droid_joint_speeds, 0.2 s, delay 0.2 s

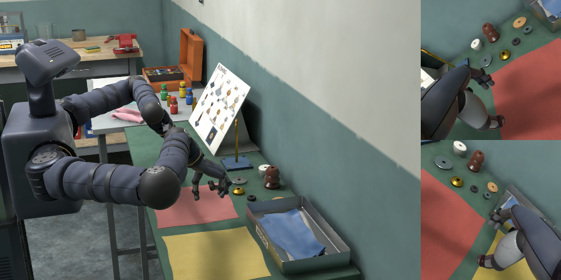R joints 100 45 -96 123 64 -74 75, 495 -110 98, -4 3 -100, 99 15 -4, 60, tips 15 10 125, 24 84 125, 6 84 125, -10 40 66, -21 39 60. L joints 95 38 -89 127 60 -94 97, 464 96 97, -4 -3 -100, -99 -14 4, 60, tips 15 -9 124, 24 -84 125, 7 -84 125, -10 -40 66, -22 -39 59. Torso joints 617. Base. Camera 205 -1496 843, 19 91 -37, 98 -22 -2

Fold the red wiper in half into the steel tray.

[-0.10, -0.18, -0.11, 0.18, -0.21, -0.20, 0.56, 0.37, 0.000, 0.000, 0.000, 0.000, 0.000, 0.000, 0.000, 0.000, 0.000, 0.000, 0.000, 0.000, 0.000, 0.000, 0.000, -0.13, 0.21, -0.11, 0.13, -0.17, 0.23, -0.19, 0.37, 0.000, 0.000, 0.000, 0.000, 0.000, 0.000, 0.000, 0.000, 0.000, 0.000, 0.000, 0.000, 0.000, 0.000, 0.000, 0.003, 0.000, 0.000, 0.00]
